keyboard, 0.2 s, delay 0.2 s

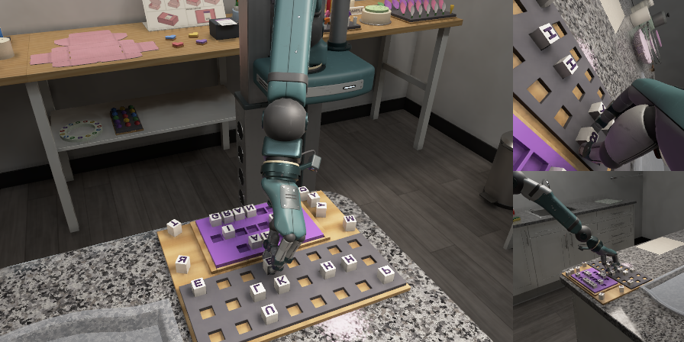R 23 527 540, -34 94 -10, 29 0 -96, 7, tips 15 30 125, 16 61 126, 6 44 74. Base. Camera 561, 0 54 84, 100 0 0

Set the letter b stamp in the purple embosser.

> r16 x7 middle 0 0 -2
